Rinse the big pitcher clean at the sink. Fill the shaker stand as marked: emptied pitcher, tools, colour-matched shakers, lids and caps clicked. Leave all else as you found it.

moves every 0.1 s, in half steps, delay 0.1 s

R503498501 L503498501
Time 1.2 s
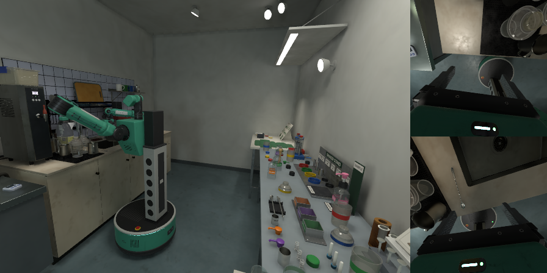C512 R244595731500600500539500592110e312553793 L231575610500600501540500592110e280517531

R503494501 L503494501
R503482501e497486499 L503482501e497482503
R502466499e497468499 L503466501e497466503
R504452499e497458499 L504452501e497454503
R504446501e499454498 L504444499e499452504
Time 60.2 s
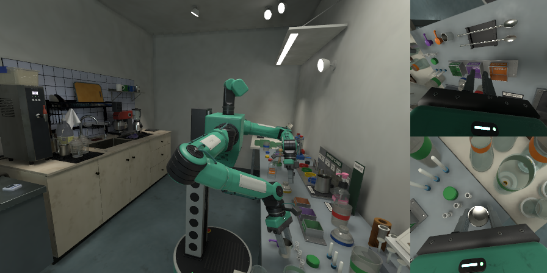C512 R579635395528591469425500434041e485548380 L623612488498591460564532570018e654562599

L458514473489566476500
L461526476489566476500
L467538480489564476500
L479554489489560474500e496514484
L488566496489558474500
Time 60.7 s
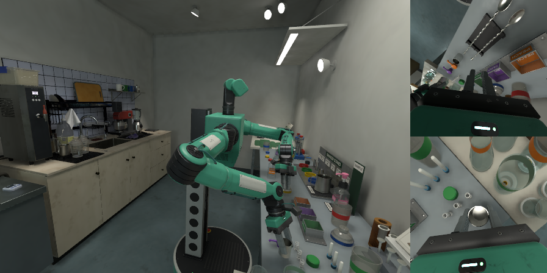C512 R579635395528591469425500434041e485548380 L613618480491589455597519518018e654563591

L494562500491548480500
L496550501493534486500
L499534503494522489500
L499520503495514493500
L499510503497508497500
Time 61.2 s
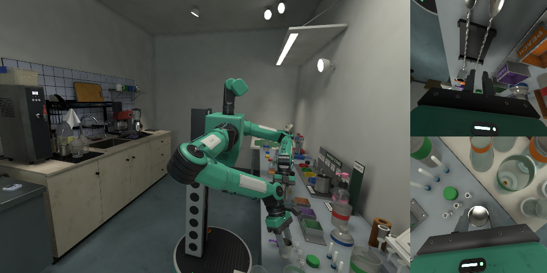C512 R579635395528591469425500434041e485547380 L612633479488587452598502479018e653567590

hold
L499500503
hold
hold
L498524513500506500500
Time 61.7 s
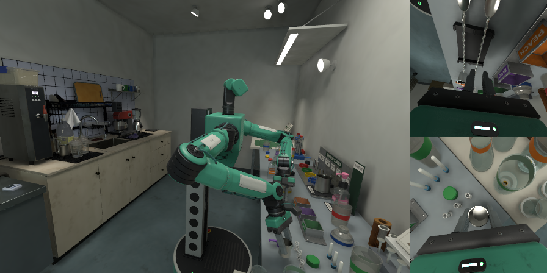C512 R579635395528591469425500434041e485547380 L612634479488587451597500476018e653568590

L496550523500510500500
L496558518
L497548510e497510492
L497536503e500496483
L498524501e501494485
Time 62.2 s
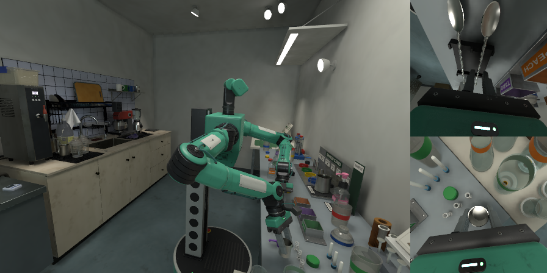C512 R580635395528591469425500434041e485548380 L611645482485587452596501472018e652572592

L499514503e502490487
L499506504e502486489
L501504504e502490493
hold
hold
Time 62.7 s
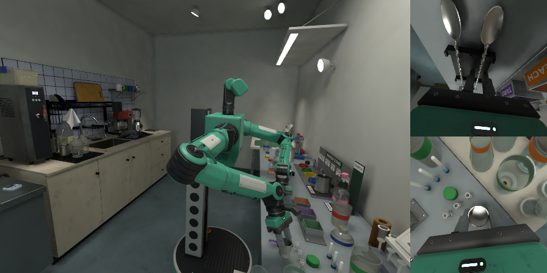C512 R579635395528591469425500434041e485548380 L611648482485586452596500472018e653569589

L501504504502500499482
hold
L499504503
hold
hold
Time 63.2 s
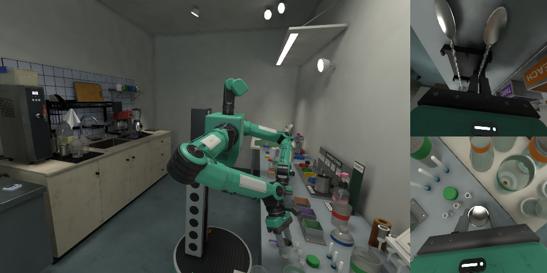C512 R579635395528591469425500434041e485548380 L612648482486587452596500471005e653569589

hold
R535476521500496500500 L497472503500498500500
R573454542500492500500 L499438503501494502500
R593444551500490500500 L502410499501482504500
R591446552500488500500 L503402501503470508500
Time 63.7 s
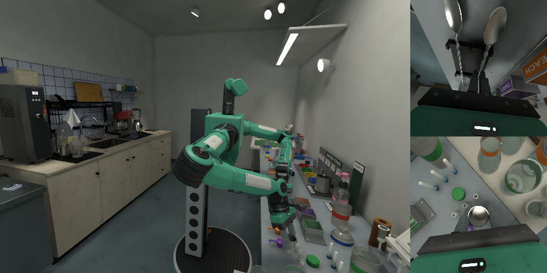C512 R587631399529591470427500432041e492548378 L611642482486587452596500473004e654566590

R589444551499488498500 L501392502502458512500
R587444551499488498500 L503388501503448514500
R589444551500488500500e609490490 L508390505502442516500
R588446549500488500500e609484494 L516396509502438516500
R590446548500490500500e608480505 L528414518498434518500
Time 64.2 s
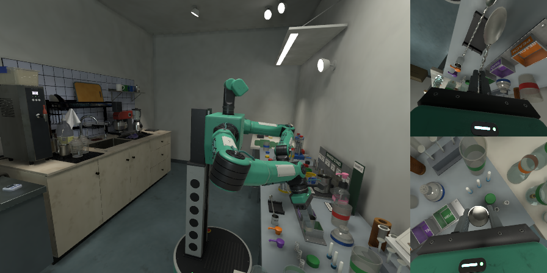C512 R610617412532591473435500424041e519548373 L613615482496587450599512513004e655554592

R589446551499490498500 L536432523496434518500
R589444551499488498500 L548450532494434519500
R586444550500488500500 L556464537494434517500
R588444549500488500500 L560480542492434518500
R589446551499488498500 L565490544490434519500
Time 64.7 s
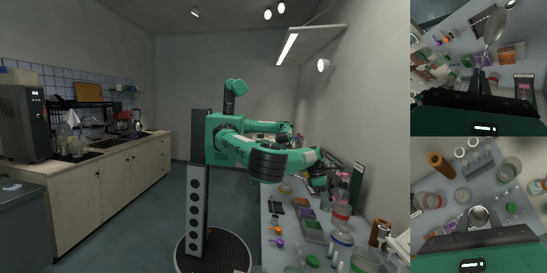C512 R634603424534591476442500418041e545543376 L623599489512586450571528564004e655550601

R589446551499488498500e589474534 L568496547487434517500
R587444551499488498500e586470539 L571498549485434518500
R586444550500488500500e581470541 L571498549485436516500
R586444550500490500500 L571498549483436517500
R583448546499490498500 L568498547480436516500
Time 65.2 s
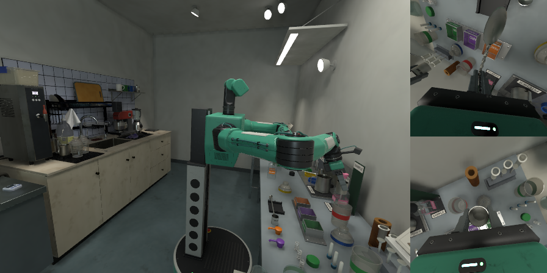C512 R657590437536591480452500412041e568536385 L642597501527583451518545587004e653555617

R578450544499490498500 L570498547478438516500
R562460537499492498500 L570496547476438515500
R546468528499494498500 L568496547474438516500
R530478517502496499500 L568496547473438514500
R519484510502496499500 L568496547471440513500
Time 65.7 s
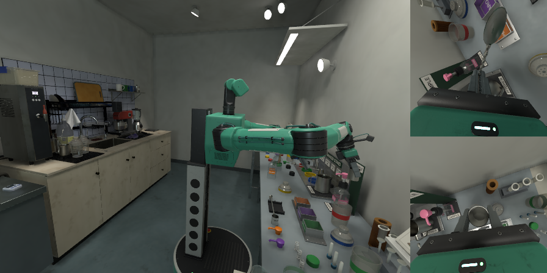C512 R676579448538591482459500409041e584531396 L661597513542579454463560570004e648562630

R508492505 L568498547469442514500e478522538
L570498547467440514500e479520535
L570496547464442513500
R497498499 L568496547464444511500
L568496547461444510500
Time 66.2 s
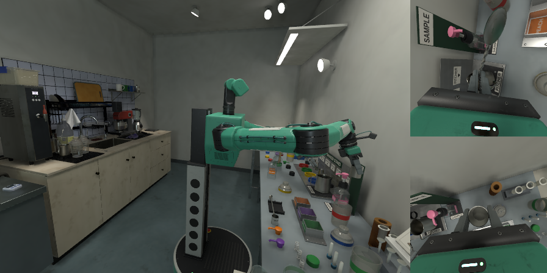C512 R679577449538591484460501408041e586530398 L680597526555572459428567521004e641568640

L568496547459444511500
L568496546458446509500
L570496545458448509500
R498498501 L568494541456448508500
L569494539456448508500
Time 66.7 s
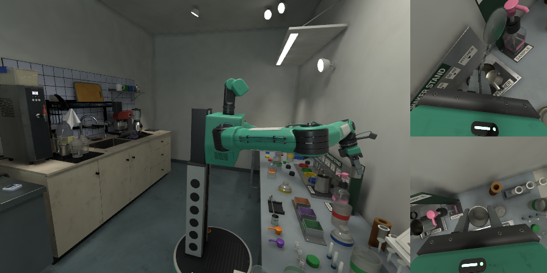C512 R679577449538591484460501408041e586530398 L698596538568564464427556460004e636576646

L570496530453450506500e496530489
L571496521453452506500e503530478
L571496508453454504500e508534463
L567494497455458504500
L554496491463466503500
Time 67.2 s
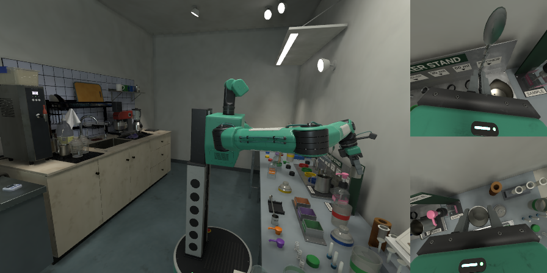C512 R679577449538591484460501408041e586530398 L718596545578555472453524415004e635584643

L541494489472474500500
L526496490480484499500
L515496495487490500500
L506496498494494500500
L502496499
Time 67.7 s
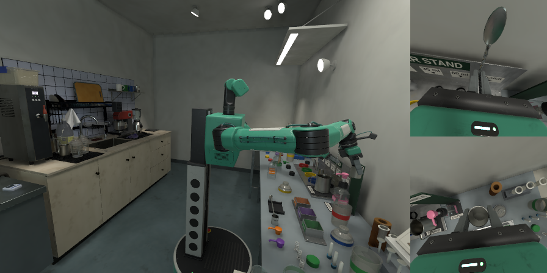C512 R679577449538591484460501408041e586530398 L728595543583550476472501404004e636590634

hold
hold
hold
hold
L497496499
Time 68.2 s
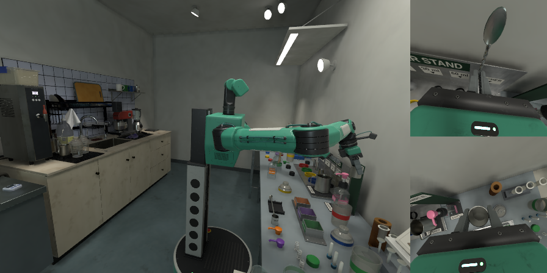C512 R679577449538591484460501408041e586530398 L729595543583550477473500404004e637591633

R496498499 L497496497
hold
R497498499
hold
hold
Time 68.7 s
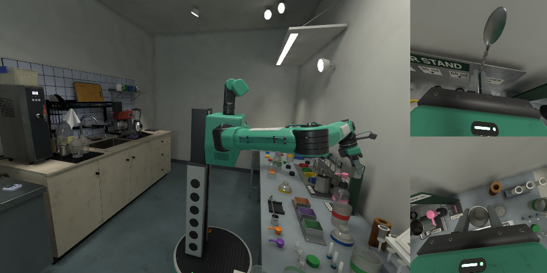C512 R679577449538591484460501408041e585530398 L729595542583550477473500404004e637591633

hold
B500504500
B500512500
B500522500
B500531499
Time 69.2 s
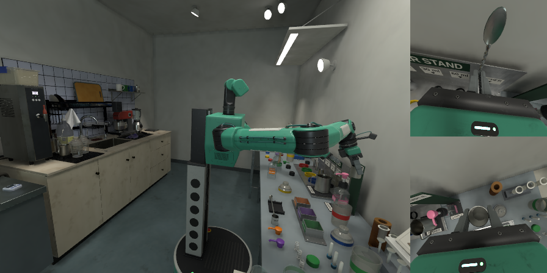C512 R679578450539591484460501408041e586530400 L729595544583550477473501404004e637591635

L499500509 B500538499
B500546500
B500553500
B500558499
B499563499
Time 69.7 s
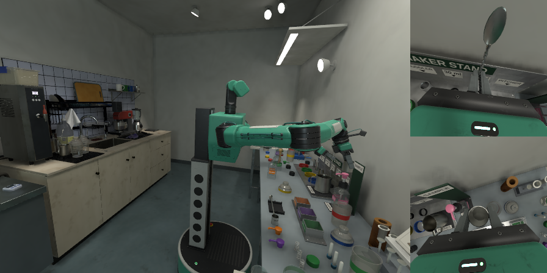C512 R685577470538591484460501408041e592530420 L735595564583550477473500404004e643591655

B499568499
B500571499
B500573499
B500573500
B500572500
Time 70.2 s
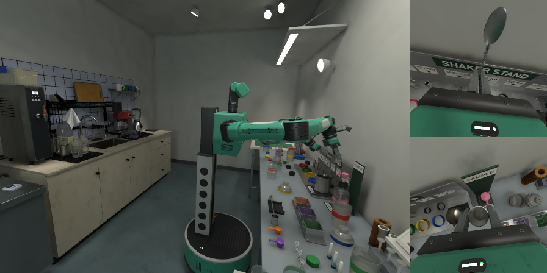C512 R694577505538591484460501408041e600530454 L744595598583550477473500404004e653591689

B500570499
B499567499
B499564499
B500560499
B500553499
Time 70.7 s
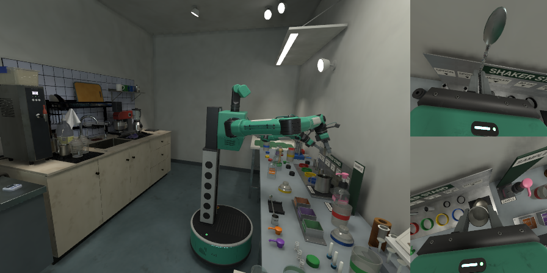C512 R704577539538591484459500409041e610530489 L754595632583550476472500404004e663591724

B500547500
B500539500
B500531500
B500522500
B500513500
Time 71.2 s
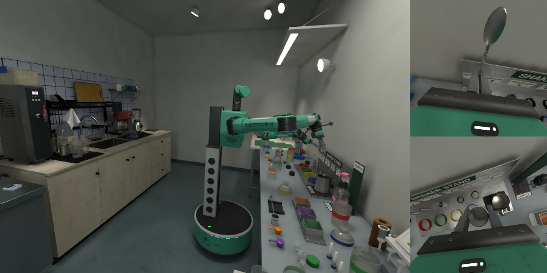C512 R710577562538591483459500409041e616530511 L761595655583550476472500404004e669591746

hold
hold
R512538491 L491516493
R530576489 L489534493
R540600488 L492534496
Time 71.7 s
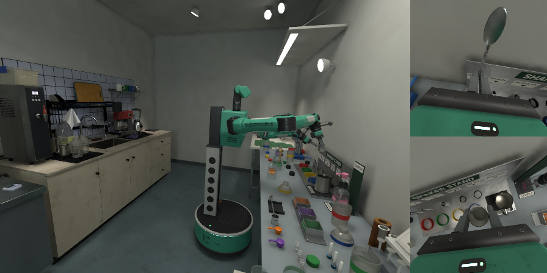C512 R712580563538591484459501409041e617532514 L761596657583550476472500404004e670591749

R540596488 L497516499
R535596485 L496502499
R535594485
R535594485499500498500
R537594484
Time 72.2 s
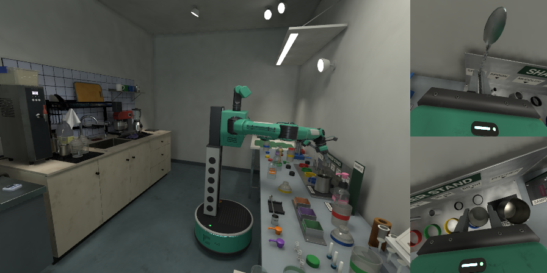C512 R722606560538591484459501409041e623545518 L760601656583550476472500404004e669594748

R536588487
R532578488
R524562491
R516546492
R509528495
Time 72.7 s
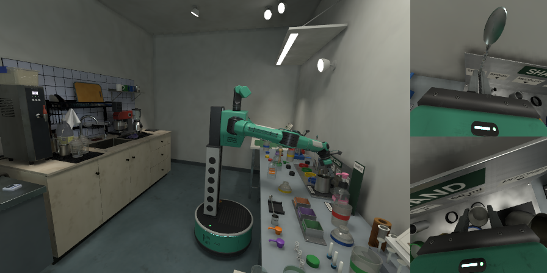C512 R731628557538591483459501409041e629556524 L760601656583550476472500404004e669594748

R506516498
R502506499
R500502500
hold
hold
